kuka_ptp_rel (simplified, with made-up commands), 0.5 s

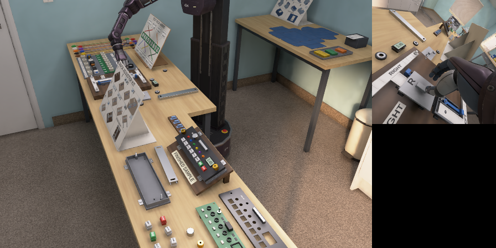R joints 49 52 -78 71 116 -40 -69, 487 -235 864, -2 6 -100, 47 88 5, 21, tips 12 22 105, 20 56 106, 6 56 106, -8 34 55, -18 33 50. Torso joints 792. Base. Camera 1772 1218 1707, -66 -51 -55, -60 80 0

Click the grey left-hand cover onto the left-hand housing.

PTP_REL {A1 1.01, A2 0.57, A3 -2.32, A4 3.68, A5 -3.83, A6 5.42, A7 9.32}
GRIP(25.6)
SET_thumb({thumb_x -0.1, thumb_y -1.8, thumb_z 0.0})
SET_index({index_x 0.0, index_y 1.9, index_z 0.0})
SET_middle({middle_x 0.0, middle_y 3.1, middle_z 0.0})
